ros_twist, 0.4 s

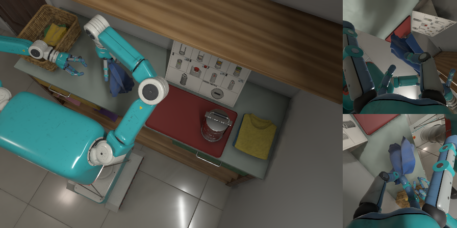R 389 -108 384, 1 0 -100, -29 96 -1, 0, tips 0 -6 122, 95 0 109, 0 7 122, -95 0 109. L 367 81 219, 12 -90 -43, 99 14 -1, 30, tips 0 21 123, 96 0 108, 0 -22 123, -96 0 109. Base. Camera -44 -583 1330, 31 14 -94, 40 -92 0

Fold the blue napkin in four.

right_twist: {linear: {x: 0.000, y: -0.001, z: 0.001}, angular: {x: 0.00, y: 0.00, z: 0.00}}
right_gripper: {position: 0.000}
right_thumb: {thumb_x: 0.000, thumb_y: 0.000, thumb_z: 0.000}
right_index: {index_x: 0.000, index_y: 0.000, index_z: 0.000}
right_middle: {middle_x: 0.000, middle_y: 0.000, middle_z: 0.000}
right_ring: {ring_x: 0.000, ring_y: 0.000, ring_z: 0.000}
left_twist: {linear: {x: 0.000, y: 0.000, z: 0.000}, angular: {x: 0.00, y: 0.00, z: 0.00}}
left_gripper: {position: 0.030}
left_thumb: {thumb_x: 0.000, thumb_y: 0.000, thumb_z: 0.000}
left_index: {index_x: 0.000, index_y: 0.000, index_z: 0.000}
left_middle: {middle_x: 0.000, middle_y: 0.000, middle_z: 0.000}
left_ring: {ring_x: 0.000, ring_y: 0.000, ring_z: 0.000}
cmd_vel: {linear: {x: 0.000, y: 0.000}, angular: {z: 0.000}}
